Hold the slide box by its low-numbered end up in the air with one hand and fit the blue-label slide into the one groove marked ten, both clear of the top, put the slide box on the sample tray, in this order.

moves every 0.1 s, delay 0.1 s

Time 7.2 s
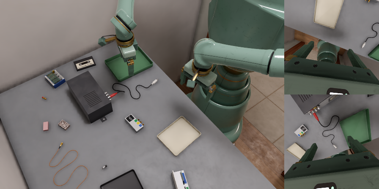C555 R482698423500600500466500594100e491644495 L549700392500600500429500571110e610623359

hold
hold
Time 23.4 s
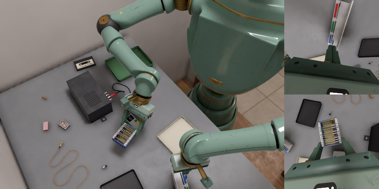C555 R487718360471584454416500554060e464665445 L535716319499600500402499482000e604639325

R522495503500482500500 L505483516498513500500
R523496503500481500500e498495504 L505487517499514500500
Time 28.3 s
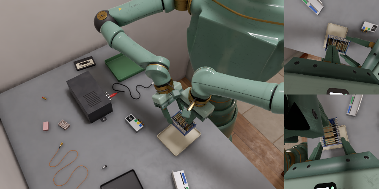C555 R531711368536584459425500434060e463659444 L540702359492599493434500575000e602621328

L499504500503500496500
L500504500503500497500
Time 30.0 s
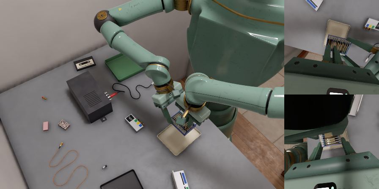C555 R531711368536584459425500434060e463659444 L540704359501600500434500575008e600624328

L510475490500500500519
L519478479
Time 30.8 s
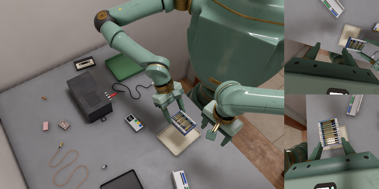C555 R531711368536584459425500434060e463659444 L558689339500600501434500575080e624614323

L509497490
hold
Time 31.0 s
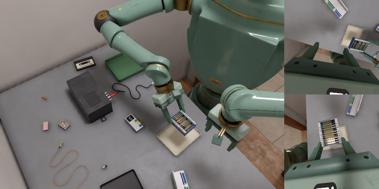C555 R531711368536584459425500434060e463659444 L560688335501600501434500575080e628614322

L501499499
hold
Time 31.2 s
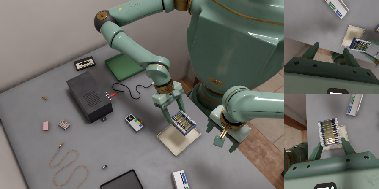C555 R531711368536584459425500434060e463659444 L561688335501600501434500575080e629614322

hold
R500505500
R500512501
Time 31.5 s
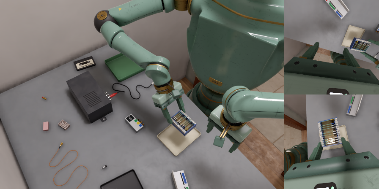C555 R531711368536584459425500434060e463659444 L561688335501600500434500575080e629614322

R499521501
R499529501
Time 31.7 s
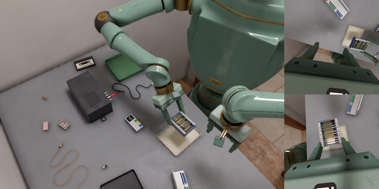C555 R531714368536584459425501434060e463661444 L561688335501600500434500575080e629613322

R499534501e505516503
R499535501499501500500e506516502
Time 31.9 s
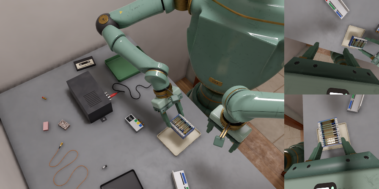C555 R531720368536584460425501434060e464664445 L561688335501600500434500575080e629613322

R500530501
R500523501
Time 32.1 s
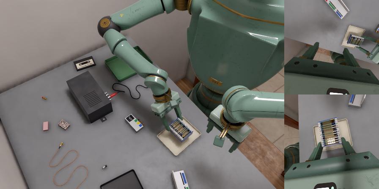C555 R530728368536584459425500434060e465667445 L561688335501600500434500575080e629613322

R500514500
R500508500
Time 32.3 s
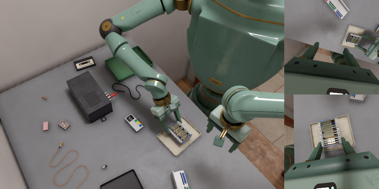C555 R531734368536584459425500434060e467670446 L561688335501600500434500575080e629613322

R500504501
hold
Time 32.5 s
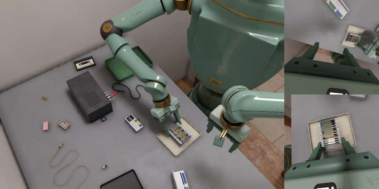C555 R530736368536584459425500434060e467671446 L561688335501600500434500575080e629613322

hold
R500500500500500500510
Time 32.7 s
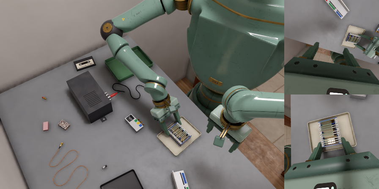C555 R530736368536584459425500434060e467672446 L561688335501600500434500575080e629613322

hold
hold
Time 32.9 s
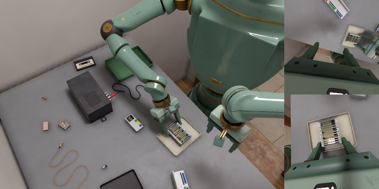C555 R530736368536584459425500434070e467672446 L561688335501600500434500575080e629613322

hold
R500497501
R499492503
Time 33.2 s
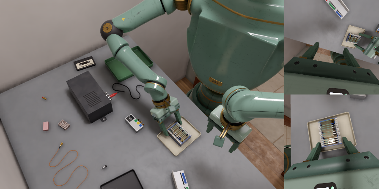C555 R530736368536584459425500434070e467672446 L561688335501600500434500575080e629613322

R496485505500500500506
R494477507
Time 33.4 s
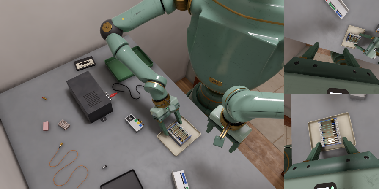C555 R530735369536584459425500434070e467671446 L561688335501600500434500575080e629613322

R494469508500500500510
R494462508
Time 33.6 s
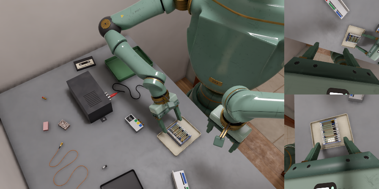C555 R529730370536584459424500434076e465668448 L561688335501600500434500575080e629613322

R495461506500500500510
R497465505
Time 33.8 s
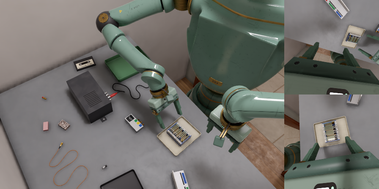C555 R527722372536583458424500435086e463663450 L561688335501600500434500575080e629613322

R498472503501499500504
R498480502
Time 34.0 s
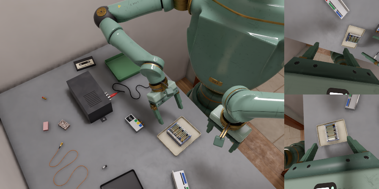C555 R526714373536583458424500435096e461659452 L561688335501600500434500575080e629613322

R500489501
R501496501500500500500
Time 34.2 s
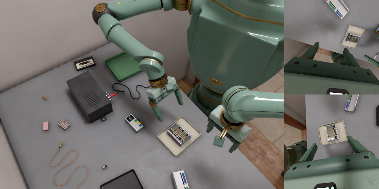C555 R526709374536584459425500434100e461656452 L561688335501600500434500575080e629613322

hold
hold
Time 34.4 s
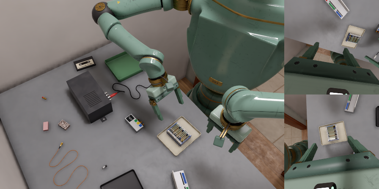C555 R526708374536584459425501434100e461656452 L561688335501600500434500575080e629613322

hold
hold
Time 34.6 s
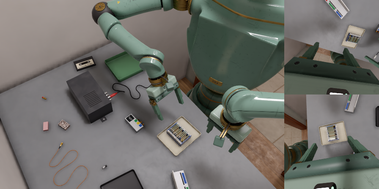C555 R526708374536584459425501434100e461656452 L561688335501600500434500575080e629613322

hold
hold
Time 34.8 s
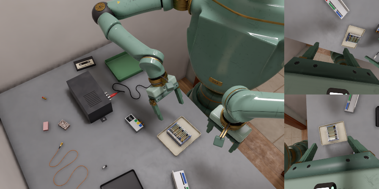C555 R526708374536584459425501434100e461656452 L561688335501600500434500575080e629613322

R500499500
hold
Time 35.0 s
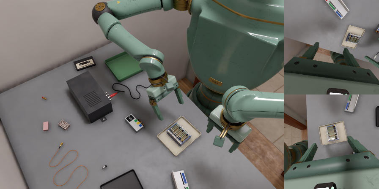C555 R526708374536584459425501434100e461656452 L561688335501600500434500575080e629613322

hold
hold
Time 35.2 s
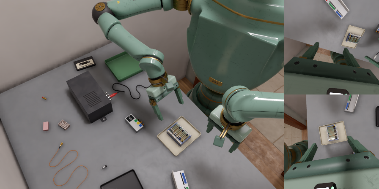C555 R526708374536584459425501434100e461655452 L561688335501600500434500575080e629613322

done
